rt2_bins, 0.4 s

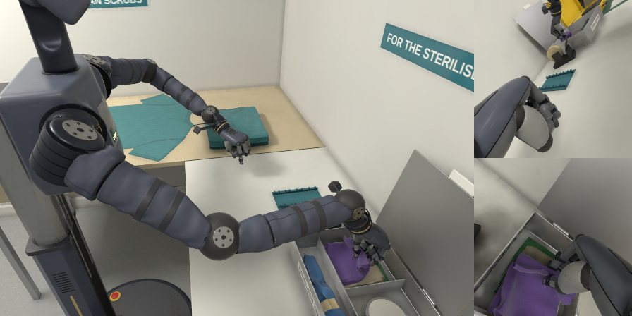R 718 -343 910, -9 1 -100, 99 -12 -10, 1, tips 15 35 126, 22 51 126, 4 50 127, -13 47 122, -28 50 110. L 529 165 922, 21 -32 -93, -50 78 -38, 0, tips 22 -44 80, 18 -48 125, 6 -44 74, -10 -40 66, -22 -39 60. Base. Camera 236 -794 1611, 23 80 -56, 96 -28 -1

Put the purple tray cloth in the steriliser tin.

0 136 126 126 127 123 128 255 128 128 128 128 128 128 128 128 128 128 128 128 128 128 128 128 128 128 128 128 128 255 128 128 128 128 128 128 128 128 128 128 128 128 128 128 128 128 128 128
